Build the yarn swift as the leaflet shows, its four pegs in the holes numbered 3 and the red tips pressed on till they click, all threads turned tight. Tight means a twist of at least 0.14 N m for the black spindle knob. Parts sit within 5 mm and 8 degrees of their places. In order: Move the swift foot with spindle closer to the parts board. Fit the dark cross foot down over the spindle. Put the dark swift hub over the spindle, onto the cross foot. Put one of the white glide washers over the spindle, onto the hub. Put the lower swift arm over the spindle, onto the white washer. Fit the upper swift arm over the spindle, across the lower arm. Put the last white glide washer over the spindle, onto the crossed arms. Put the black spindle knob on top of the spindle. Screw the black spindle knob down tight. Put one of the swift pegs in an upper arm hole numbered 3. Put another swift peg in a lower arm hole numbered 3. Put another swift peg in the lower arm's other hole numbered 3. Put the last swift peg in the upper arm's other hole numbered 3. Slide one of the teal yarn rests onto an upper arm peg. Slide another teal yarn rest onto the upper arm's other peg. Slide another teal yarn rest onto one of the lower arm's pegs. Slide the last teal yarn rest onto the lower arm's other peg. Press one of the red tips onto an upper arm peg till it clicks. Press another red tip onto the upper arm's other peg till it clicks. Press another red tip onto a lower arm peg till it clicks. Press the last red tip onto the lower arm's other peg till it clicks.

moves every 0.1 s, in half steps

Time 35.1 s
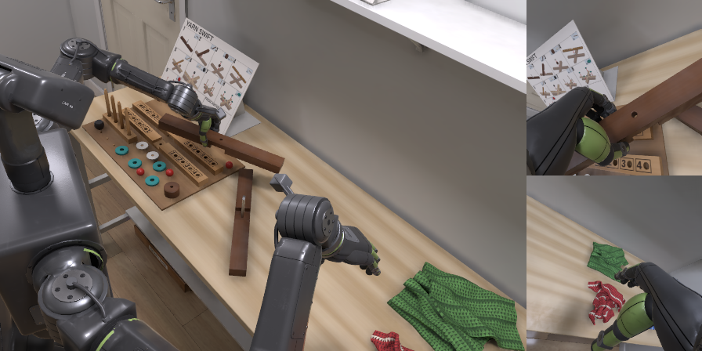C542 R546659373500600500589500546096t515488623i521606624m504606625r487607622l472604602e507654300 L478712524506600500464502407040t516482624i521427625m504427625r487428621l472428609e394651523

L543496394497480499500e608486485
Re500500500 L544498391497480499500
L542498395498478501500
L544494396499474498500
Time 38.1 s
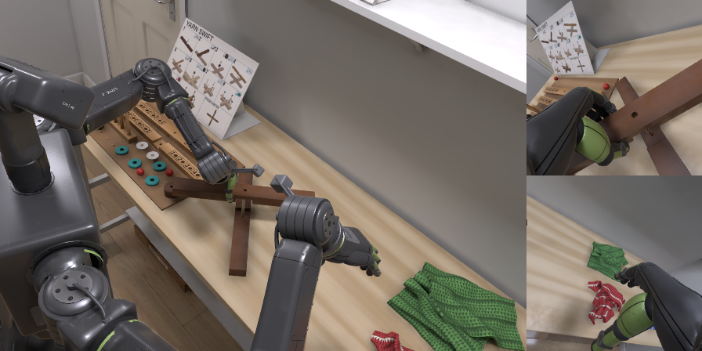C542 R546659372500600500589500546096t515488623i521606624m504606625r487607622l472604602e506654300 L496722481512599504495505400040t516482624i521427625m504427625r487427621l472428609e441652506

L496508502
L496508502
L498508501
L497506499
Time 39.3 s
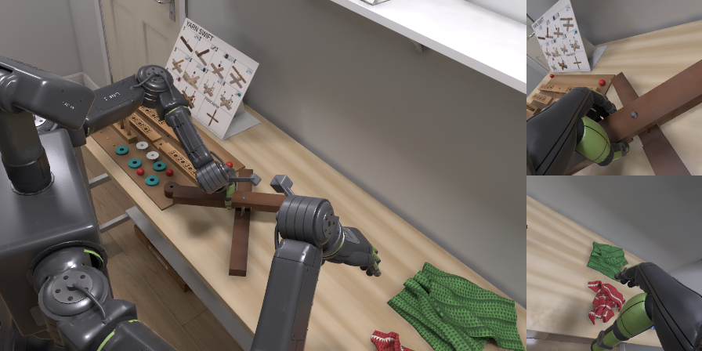C542 R546659372500600500589500546096t515488623i521606624m504606625r487607622l472604602e506654300 L496729481513599505495506400040t515482624i521427625m504427625r487427621l472428609e442657506

L498510501
L498508501e505502496
L498506501e505500496
L498506501e505500496
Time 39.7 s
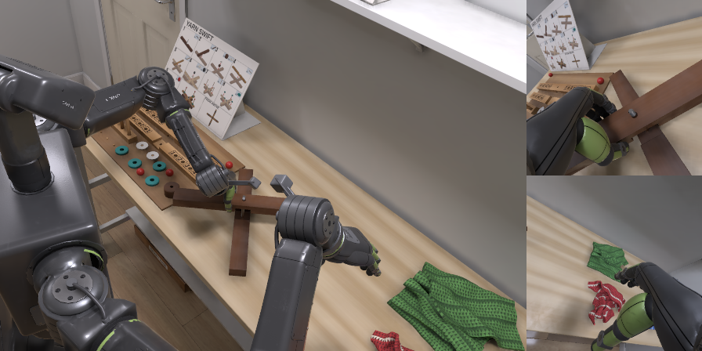C542 R546659372500600500589500546096t515488623i521606624m504606625r487607622l472604602e506653300 L496732481513599505495506400040t515482624i521427625m504427625r487427621l472428609e443658505

L496508502e503508497
L496508502e500506500
L496506502t499461486m501511496r501503500l501503500
L498506501
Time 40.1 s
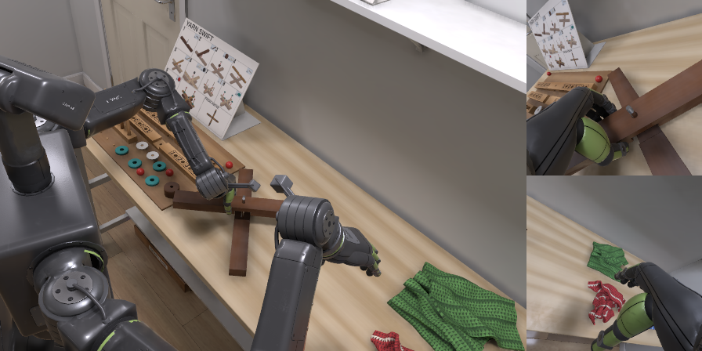C542 R546659372500600500589500546096t515488623i521606624m504606625r487607622l472604602e506654300 L496734481513599505495506400040t515482624i521427625m504427625r487427621l472428609e443659505

L498508501
L497508499
L497508499
L497508499
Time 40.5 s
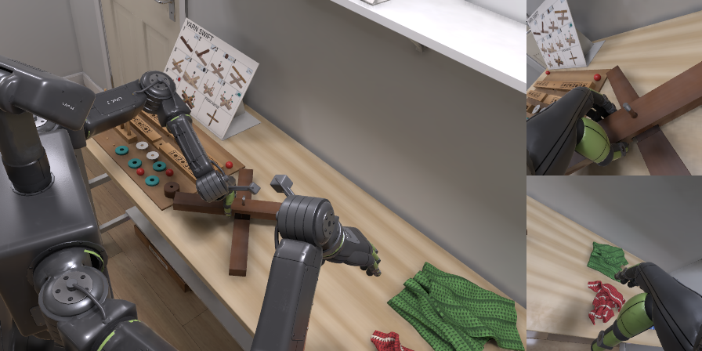C542 R546659372500600500589500546096t515488623i521606624m504606625r487607622l472604602e506654300 L496737481513599505496506400040t514482624i521427625m504427625r488427622l473427609e443661505

L496508500
L498506501
L498508501
L498508501t501461486l500503500
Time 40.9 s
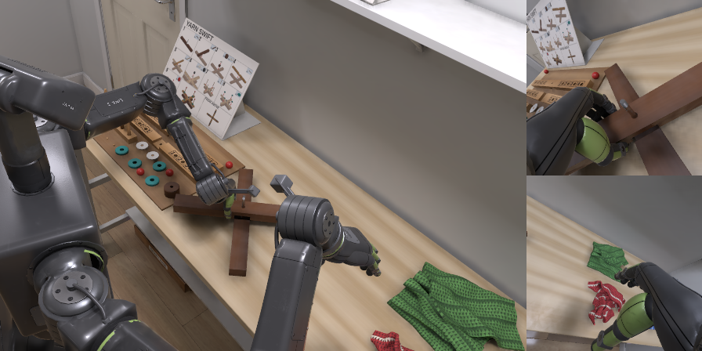C542 R546659372500600500589500546096t515488623i521606624m504606625r487607622l472604602e506654300 L496739481513599505495506400040t514482624i521427625m504427625r488427622l473427609e444662504

L497508499
L497506499
L496506502
L498508501
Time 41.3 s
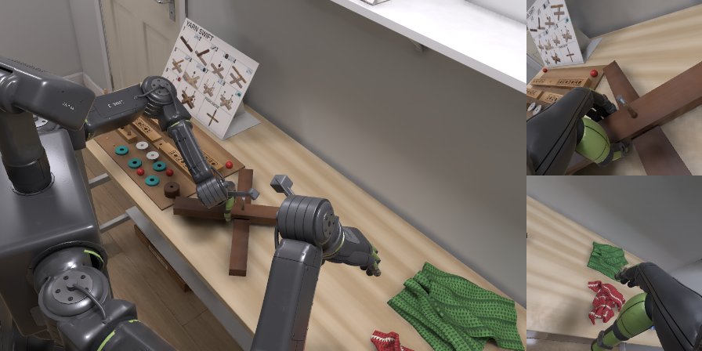C542 R546659372500600500589500546096t515488623i521606624m504606625r487607622l472604602e506654300 L496742481513599505496506400040t514482624i521427625m504427625r488427622l472427609e444664504

L498508501
L497508499
L497508499t502461487
L498508501
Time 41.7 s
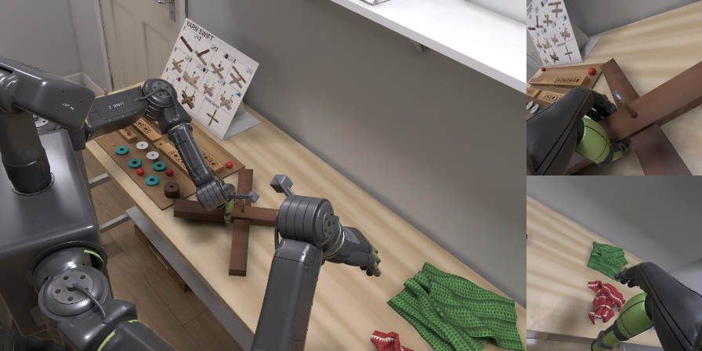C542 R546659372500600500589500546096t515488623i521606624m504606625r487607622l472604602e506654300 L496744481513599505496506400040t514482624i521427625m504427625r488427622l472427609e444665503

L498508501
L498508501
L498508501
L498506501
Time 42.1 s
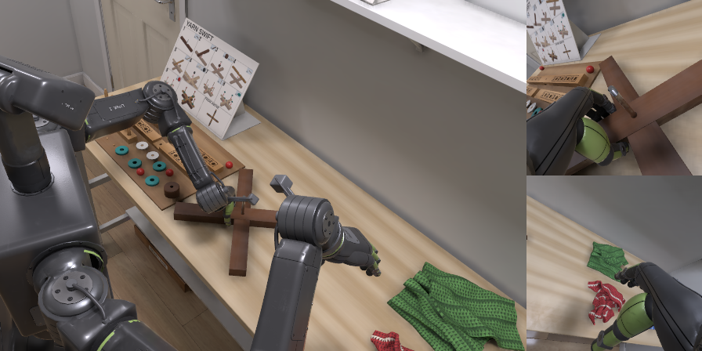C542 R546659372500600500589500546096t515488623i521606624m504606625r487607622l472604602e506654300 L496746481513599505496506400040t515482624i521427625m504427625r488427622l472428609e444667503

L498496501
hold
hold
hold
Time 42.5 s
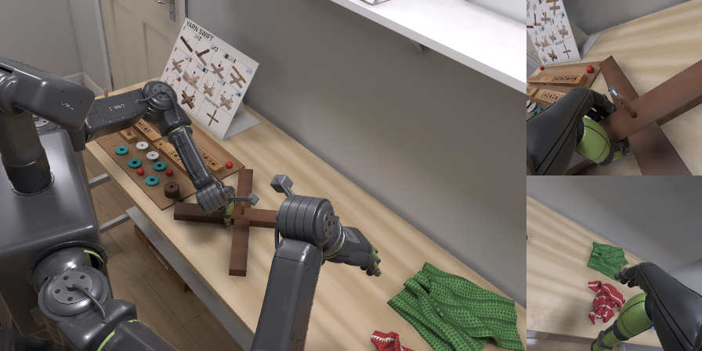C542 R546659372500600500589500546096t515488623i521606624m504606625r487607622l472604602e506654300 L496746481513599505496506400040t515482624i521427625m504427625r488427622l472428609e444667503

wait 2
L498498501500500500500t501472492i499515496m500508498r500503500l500502500
Lt500492499i500504500m500502500r500501500l500501500
Lt500501500i500499500m500499500r500499500l500499500
Lt500503500i500496500m500497500r500496500l500496500
Lt500505500i500495500m500495500r500494500l500493500
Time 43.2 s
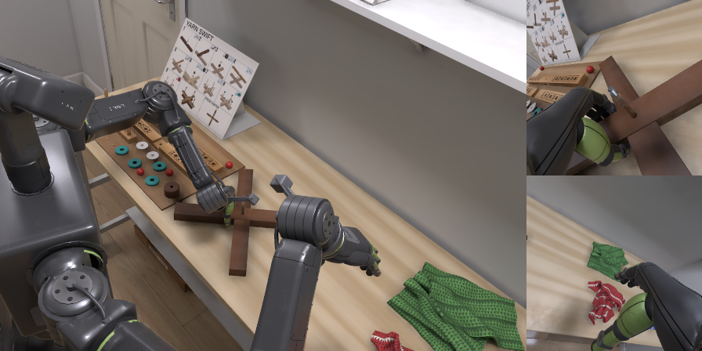C542 R546659372500600500589500546096t515488623i521606624m504606625r487607622l472604602e506654300 L496746481513599505496506400044t515485625i521425625m504425625r488426622l472426609e444667503

L496498500t500508500i500490500m500490500r500492500l501491500
Lt500505500i500494500m500494500
Lt500501500i500497500l500495500
L498496501t500499500i500499500m500499500r500497500l500496500
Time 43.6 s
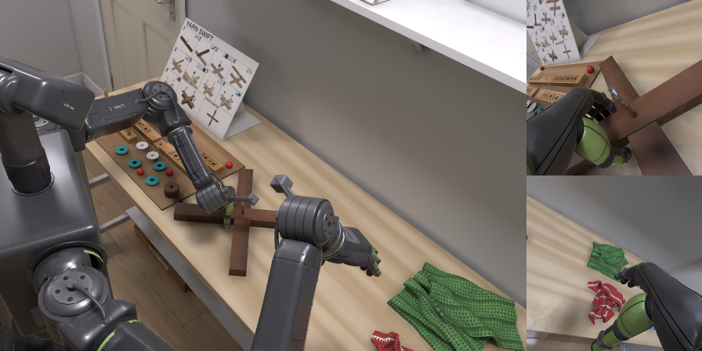C542 R546659372500600500589500546096t515488623i521606624m504606625r487607622l472604602e506654300 L496746481513599505496506400058t515490624i521417625m504418625r488418622l473417609e444667503

L498482501
L498464501
L498442501
L498426501e493460510
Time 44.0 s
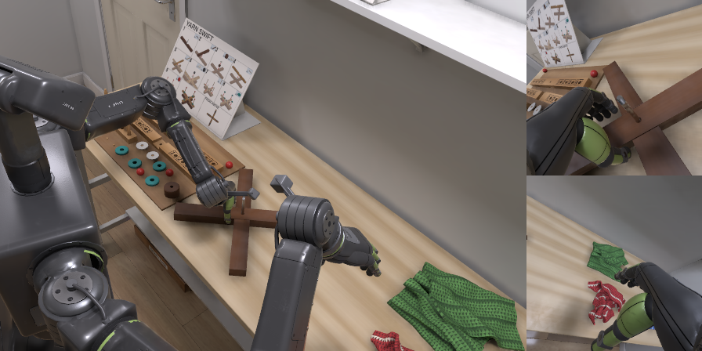C542 R546659372500600500589500546096t515488623i521606624m504606625r487607622l472604602e506654300 L496739481513599505495506400058t515490625i521417625m504417625r488416622l473414609e443663505

L496420502e493450510
L496424500
L497440499
L498458501
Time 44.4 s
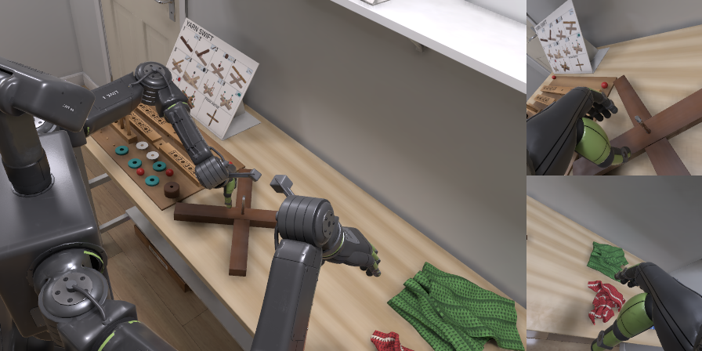C542 R546659372500600500589500546096t515488623i521606624m504606625r487607622l472604602e507654300 L496724481514599505495506400058t515490625i521417625m504417625r488416622l473414609e441654506

L499478503
hold
hold
hold
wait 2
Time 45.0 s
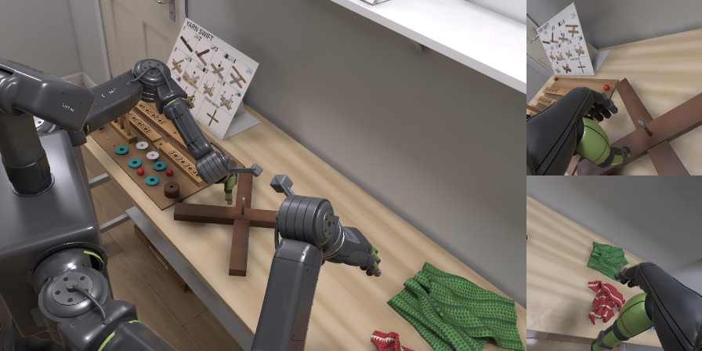C542 R546659372500600500589500546096t515488623i521606624m504606625r487607622l472604602e507654300 L496721481513599505495506400058t515490625i521417625m504417625r488416622l473414609e441653507

Lt500501500i500498500m500499500
Lt500506501i501492501m500495501r500507498l500502500
Lt500514500i502486500m501488501r500525488l502521499
Lt500519499i502481499m502481501r502542465l506542483
Lt500517498i502488499m502482500r502536452l506543461
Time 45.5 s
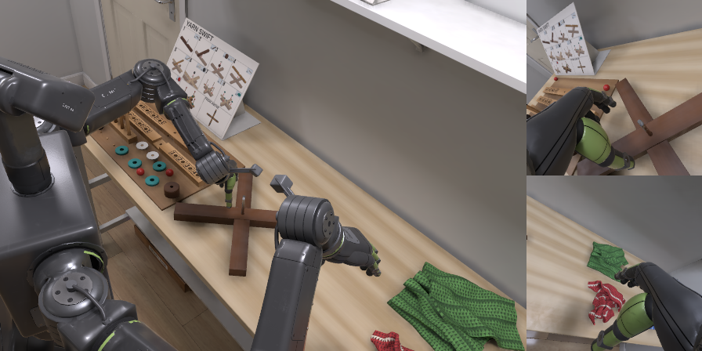C542 R546659372500600500589500546096t515488623i521606624m504606625r487607622l472604602e507654300 L496721481513599505495506400090t515506625i523399625m505402626r488451600l478446602e441653507

Li501492499r502519461l503525454
Lm501495499l501507470
Li500498499l500499487
Lr500500498l500500496
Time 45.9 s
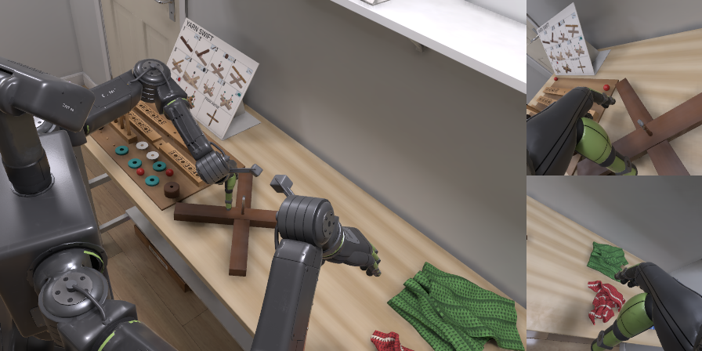C542 R546659372500600500589500546096t515488623i521606624m504606625r487607622l472604602e507654300 L496721481513599505495506400096t515512623i523397625m507394625r490461570l478462562e441653507

Lr500500498l500499497
Lr500500498
Lr500500498
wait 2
Lr500499499
hold
L496498500t500488502i500505500m500507500r500499499
L488500503501506502500t500483502i500510500m500512500
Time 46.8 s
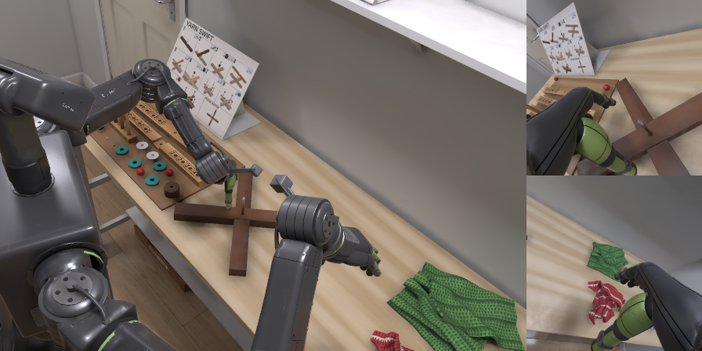C542 R546659372500600500589500546096t515488623i521606624m504606625r487607622l472604602e507654300 L496721481513599505495506400092t515507624i523402627m507397625r490460567l478461560e441653507

L482502508501512502500t500485501m500512500
L472502515501520502500t500490500m500512500
L463504519501526502500t500498500i501506499m500510500
L457504522500532504500t500496500i501503500m500505500
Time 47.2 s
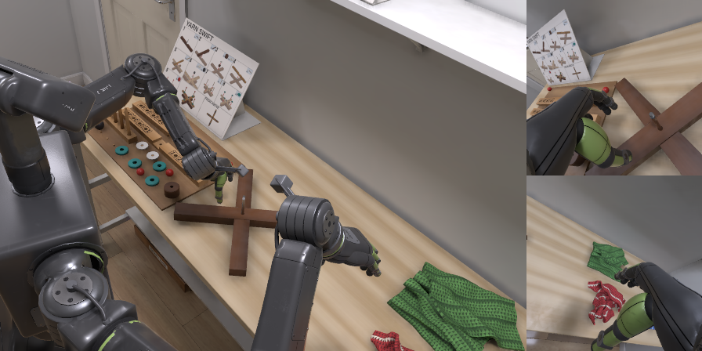C542 R546659372500600500589500546096t515488623i521606624m504606625r487607622l472604602e507654300 L490722484512599503479506403068t515495625i524411626m506412625r490460566l478461560e434652511

L455504523500534504500i500504500m500504500e438486533
L455506523502536504500t500500499i500499500m500501500
L454506524502536504500t501491500i499505500m500506499r500500498l501500498
L453508522503534505500t500501500i500499500m500501500r500500499l501500500
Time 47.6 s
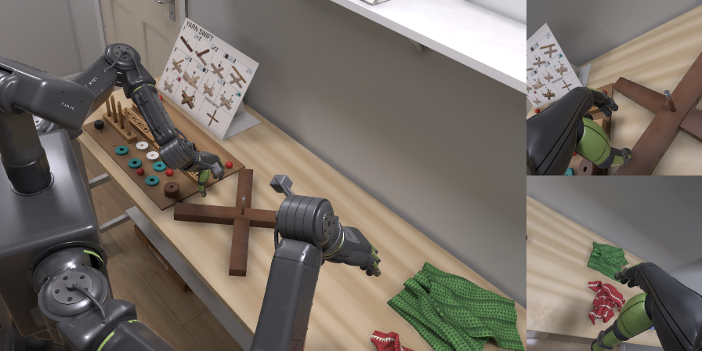C542 R546659373500600500589500546096t515488623i521606624m504606625r487607622l472604602e506654300 L480724489509600501453505412060t515490625i523414626m506416625r490460566l479461559e419650518

L454506524502534504500t500488499i500506499m500506499r500500498l500500499
L454506524500534504500t500503500i501500500m500498501r500500501l500500501
L451506523500534504500t500503500i500501500m500498500
L453506522503534505500
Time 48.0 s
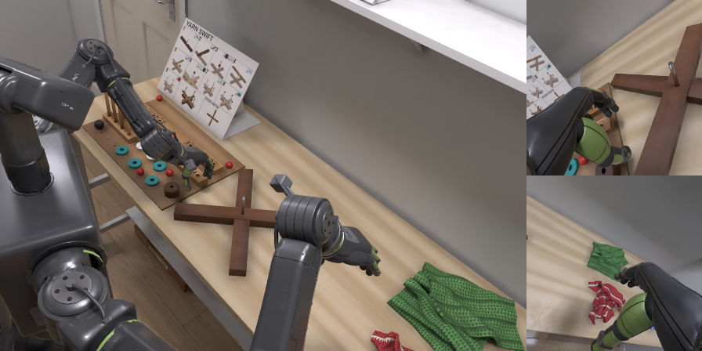C542 R546659373500600500589500546096t515488623i521606624m504606625r487607622l472604602e506654300 L470726493506600500432504427060t515490625i524415626m506415625r490460566l479461560e400651523

L453506522503536505500e398518503
L453508522500536504500e390526496
L451508523500534504500e393524488
L453506522503534505500
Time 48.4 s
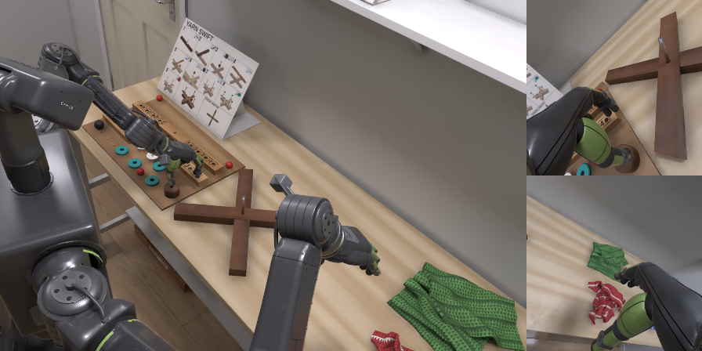C542 R545659373500600500589500546096t515488623i521606624m504606625r487607622l472604602e506654300 L460728497503600499415502447062t515492625i524415626m506415625r490460566l479461560e378655522

L455506521503534505500
L458506519500532504500
L464504517500526504500
L473502513501520502500
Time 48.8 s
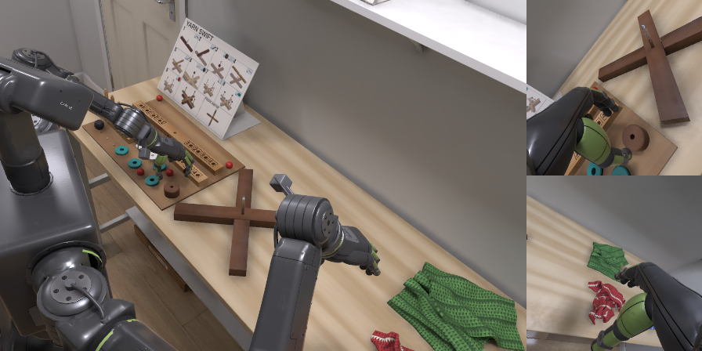C542 R545659373500600500589500546096t515488623i521606624m504606625r487607622l472604602e507654300 L452729501500600499406500467062t515492625i524415626m506415625r490460566l479461560e361658517

L483500506501514502500
L490500502
hold
hold
hold
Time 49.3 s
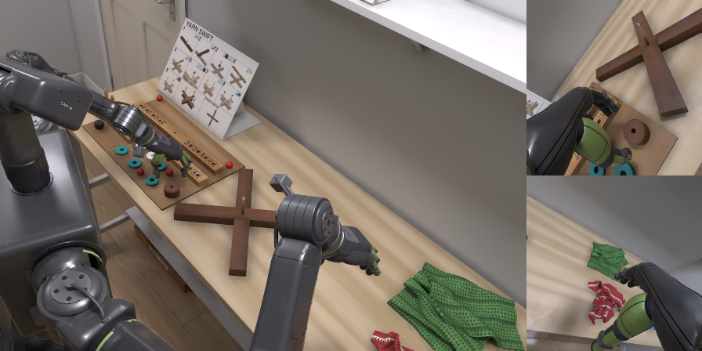C542 R546659373500600500589500546096t515488623i521606624m504606625r487607622l472604602e507654300 L451729502500600500404500471062t515492625i524415626m506415625r490460566l479461560e357659515

hold
hold
L499498498
hold
L499500498
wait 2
L500508496
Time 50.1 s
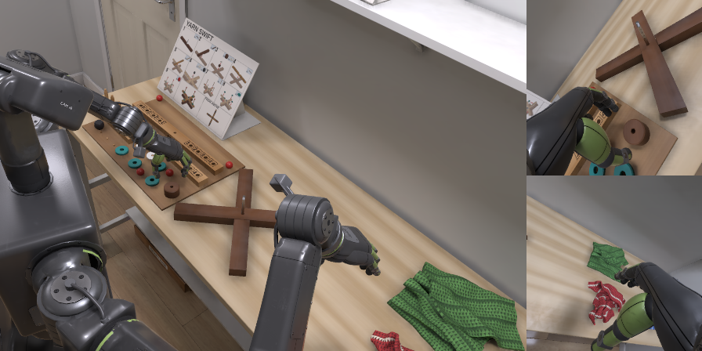C542 R546659373500600500589500546096t515488623i521606624m504606625r487607622l472604602e507654300 L451729502500600500404500471062t515492625i524415626m506415625r490460566l479461560e358659516

L500518491497502499500
L500528491
L499534494
L500536496
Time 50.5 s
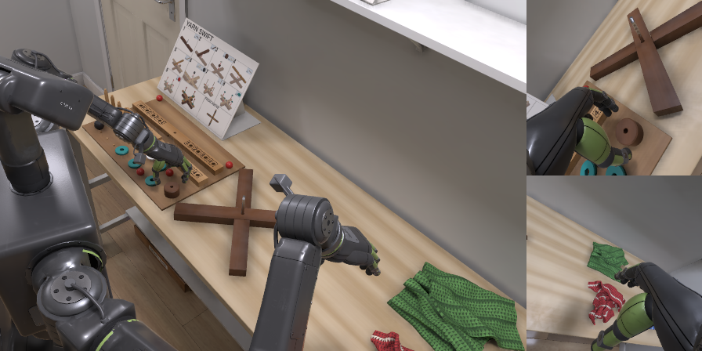C542 R546659373500600500589500546096t515488623i521606624m504606625r487607622l472604602e507654300 L451735500500600498404499471062t515492625i524415626m506415625r490460566l479461560e361659517

L499534498
L497530499
L498522496
L499516498
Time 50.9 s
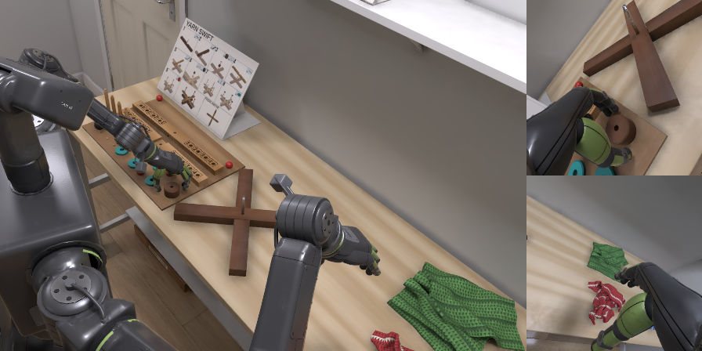C542 R546659373500600500589500546096t515488623i521606624m504606625r487607622l472604602e507654300 L451742500500600498404499471062t515492625i524415626m506415625r490460566l479461560e364659519

L499512498
hold
hold
hold
Lt500496500i500504500m500505500
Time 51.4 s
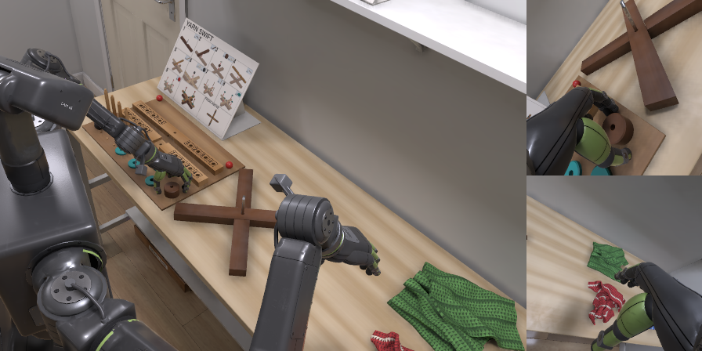C542 R546659373500600500589500546096t515488623i521606624m504606625r487607622l472604602e507654300 L451744500500600498404499471062t515492625i524415626m506415625r490460566l479461560e366659519

hold
Lt500496500i500504500m500505500
Lt500496500i500505500m500505500
Lt500496500i500505500m500505500
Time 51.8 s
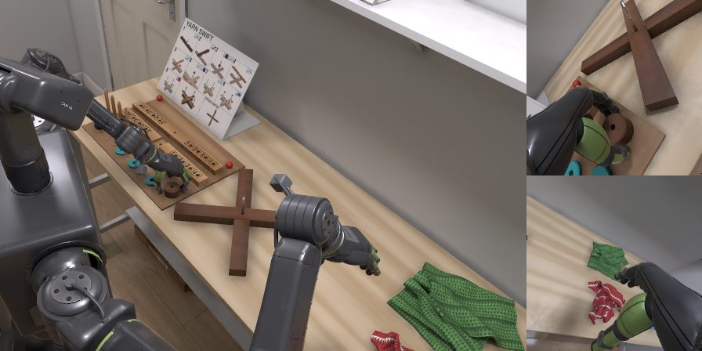C542 R546659373500600500589500546096t515488623i521606624m504606625r487607622l472604602e507654300 L451744500500600498404499471052t515487625i524420626m506420625r490460566l479461560e366659519

Lt500496500i500505500m500505500
Lt500496500i500505500m500505500
Lt500496500i500505500m500505500
L497498499498500501500t500496500i500506500m500505500
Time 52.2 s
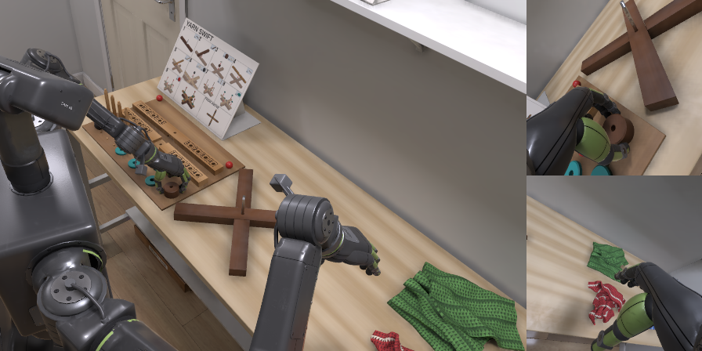C542 R546659373500600500589500546096t515488623i521606624m504606625r487607622l472604602e507654300 L451744500500600498404499471043t515484625i524426626m506426625r490460566l479461560e366659519

Lt499500500i500503500m500499500
Lt501486497i499506498m500506498r500500499l500500499
Lt502471493i499512497m499512496r500500497l500500497
Lt504460487i498518495m499518494l501500497
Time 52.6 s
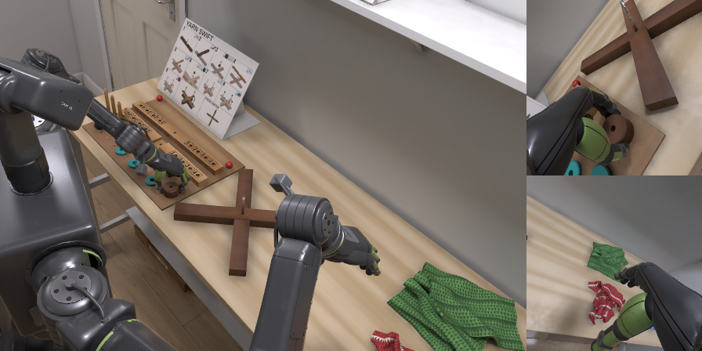C542 R546659373500600500589500546096t515488623i521606624m504606625r487607622l472604602e507654300 L451744500499600498404499471039t515482624i523427625m506427625r490460565l478461559e365659519

Lt504463488i498519495r500500497
Lt504462487i498521494m499520493r500500497l501499498
Ll501500498
Lr500500497l500500498
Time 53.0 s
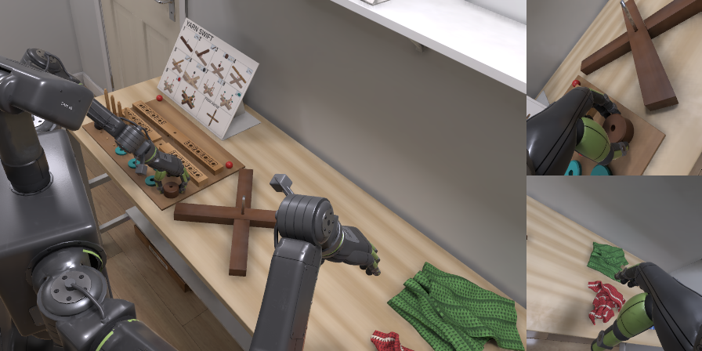C542 R546659373500600500589500546096t515488623i521606624m504606625r487607622l472604602e507654300 L451744500499600498404499471038t516481624i523428625m505428625r490460561l479460555e365659519

Lm500519493r500500497l500500498
hold
L500488500r500499497l500499498
L498470501
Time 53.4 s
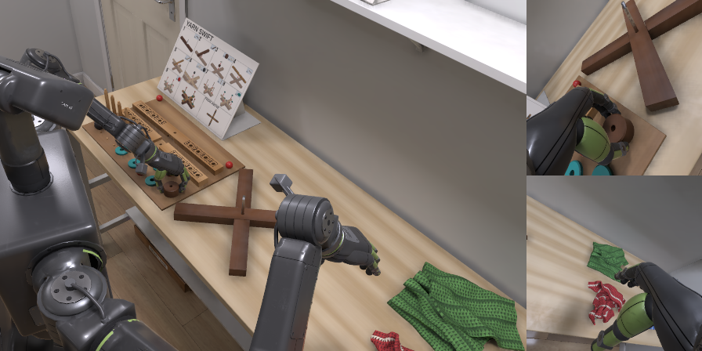C542 R546659373500600500589500546096t515488623i521606624m504606625r487607622l472604602e507654300 L451742500499600498404499471038t516481624i524428625m506428625r490460558l478460553e365659519

L505446497
L516424492t503462486r500499499l500499498
L533412485500504500500
L553410477500506500500
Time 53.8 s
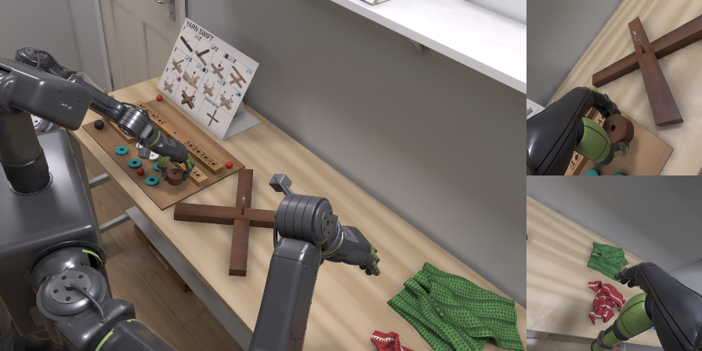C542 R545659373500600500589500546096t515488623i521606624m504606625r487607622l472604602e507654300 L456726498500600498404499473038t515481624i524428625m506428625r490459557l478458551e363658518

L572416471500508500500r499499499
L582430468501508502500
L592448466500508500500e609480520
L600468463500510500500e614484513
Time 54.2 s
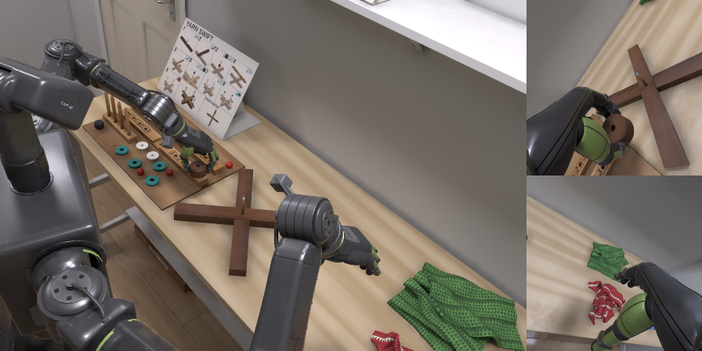C542 R546659373500600500589500546096t515488623i521606624m504606625r487607622l472604602e506654300 L475713492499600498402498479038t515481624i524428625m506428625r490458556l478458551e382653523

L600488460500512500500e621482504
L600500460501512497500
L599510461499510498500
L589520463499508498500
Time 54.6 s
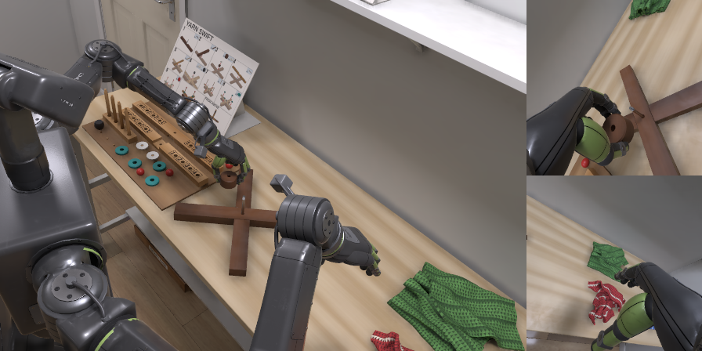C542 R546659373500600500589500546096t515488623i521606624m504606625r487607622l472604602e506653300 L497714484498600498401497487038t515481624i524428625m506428625r490458556l478458551e408651522

L571518472501506497500
L550514479501504497500
L526508490
L508502498499502498500
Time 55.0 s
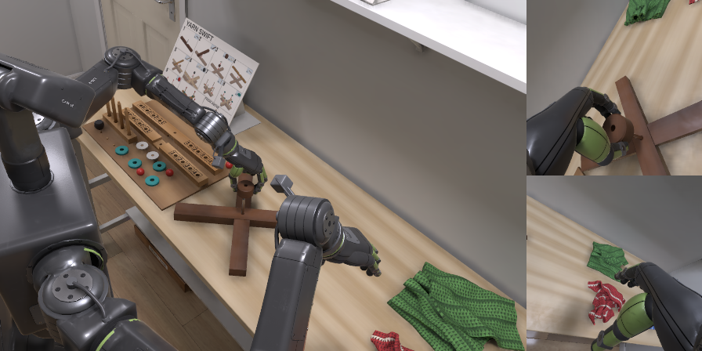C542 R546659372500600500589500546096t515488623i521606624m504606625r487607622l472604602e506653300 L507717480498600499401498490038t515481624i524428625m506428625r490458556l478458551e420652518

hold
hold
hold
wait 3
L496498502
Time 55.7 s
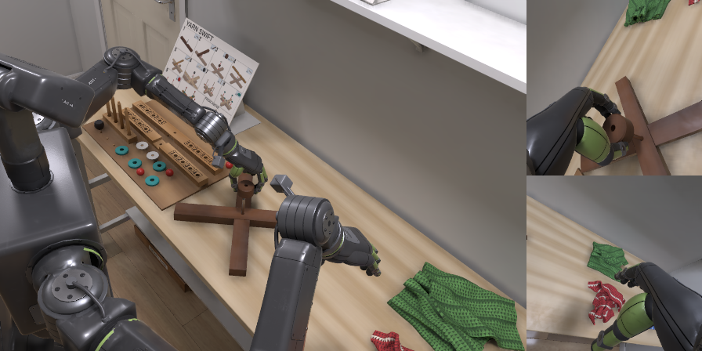C542 R546659373500600500589500546096t515488623i521606624m504606625r487607622l472604602e506653300 L507717480499600499400499491038t515481624i524428625m506428625r490458556l478458551e420653518

hold
hold
hold
L497500499
L497504497
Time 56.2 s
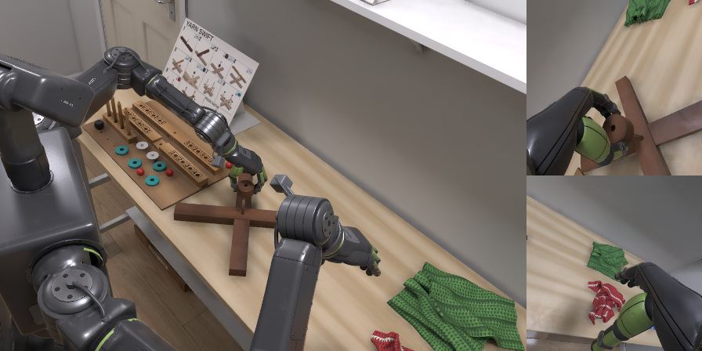C542 R546659373500600500589500546096t515488623i521606624m504606625r487607622l472604602e506653300 L507718480499600499400499491038t515481624i524428625m506428625r490458556l478458551e420653519

L496508495
L496508495
L497510497
L497510499
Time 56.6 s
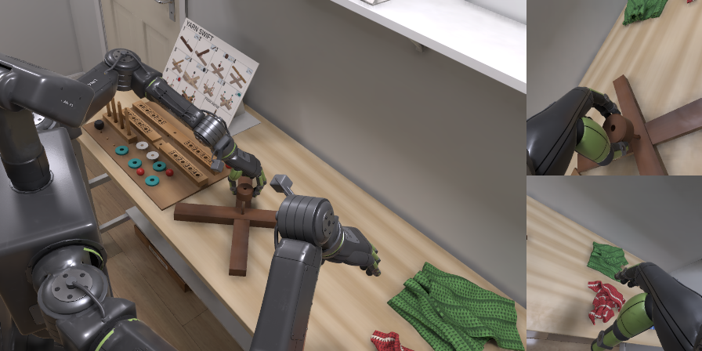C542 R546659373500600500589500546096t515488623i521606624m504606625r487607622l472604602e506653300 L506720479499600499400499491038t515481624i524428625m506428625r490458556l478458551e420654518

L496510502
L496508502
L497498499
hold
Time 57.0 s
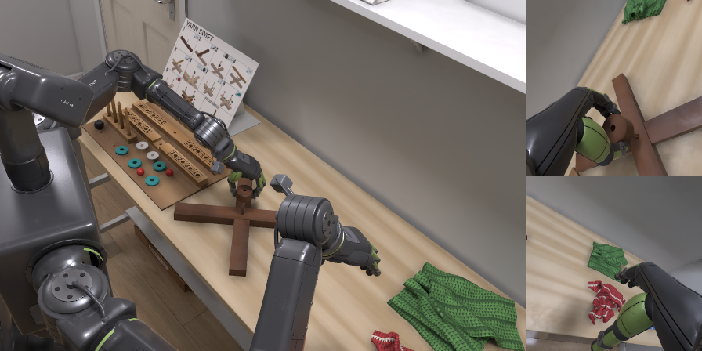C542 R546659373500600500589500546096t515488623i521606624m504606625r487607622l472604602e506653300 L506721480499600498400499491038t515481624i524428625m506428625r490458556l478458551e420655518

hold
L498496501
hold
hold
L497494499
